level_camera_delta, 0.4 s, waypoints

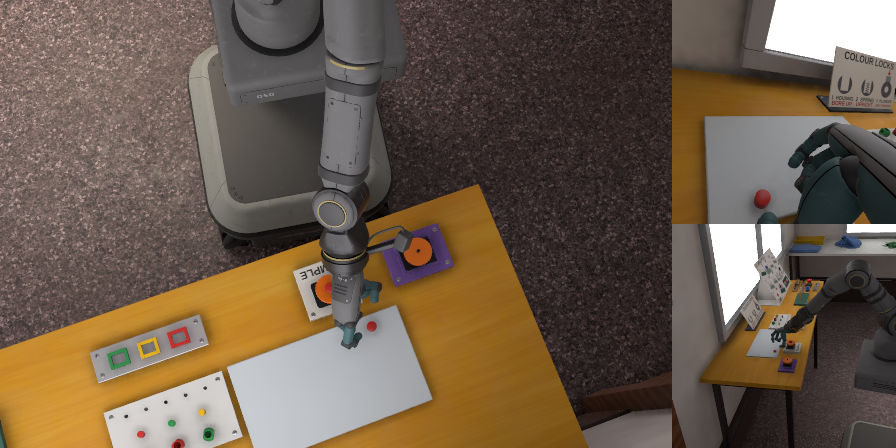R 64 1229 170, 40 90 -17, -40 1 -92, 30, tips 13 10 91, 13 69 92, 5 37 62. Camera 1269, 1 97 25, 100 -1 0

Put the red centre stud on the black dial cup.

R497511496499504499499t500500500i500500500m500500500
